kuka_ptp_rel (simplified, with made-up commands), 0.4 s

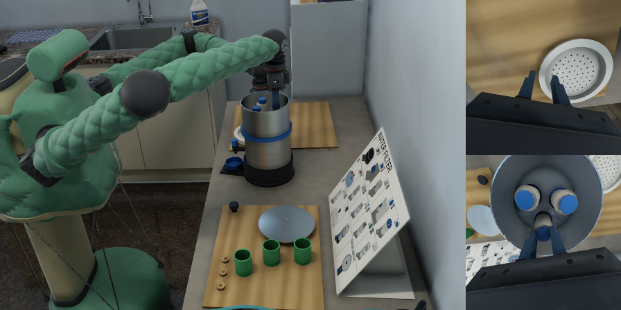R joints 128 23 -114 89 -55 83 53, 792 -13 279, 0 1 -100, -7 100 1, 26. L joints 101 58 -97 110 -85 90 -153, 728 316 70, 0 0 -100, -42 -91 0, 32. Torso joints 472. Base. Camera 832 -1430 984, -12 84 -53, 99 9 -8

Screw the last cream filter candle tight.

R: PTP_REL {A1 5.73, A2 -3.43, A3 -9.28, A4 0.14, A5 6.81, A6 -5.46, A7 46.93}
R: GRIP(16.8)
L: PTP_REL {A1 0.00, A2 -0.02, A3 0.00, A4 -0.05, A5 0.02, A6 0.01, A7 -0.03}
